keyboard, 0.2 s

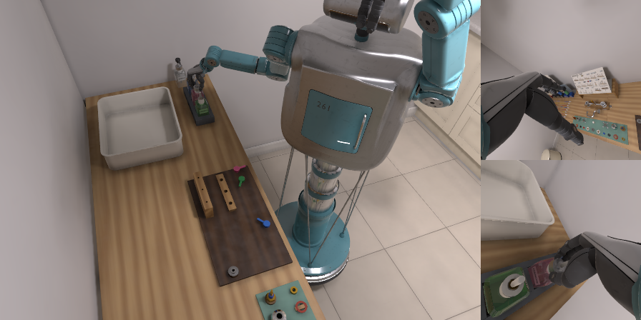R -206 1011 1361, 0 100 0, -80 0 60, 26, tips 15 26 124, 24 67 125, 6 68 125. L 214 266 556, -9 98 -16, 46 19 87, 96, tips 15 12 123, 21 -106 124, 4 -106 125. Base. Camera 1133, 0 75 66, 100 0 0

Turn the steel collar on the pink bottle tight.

R> r1 e5 x15
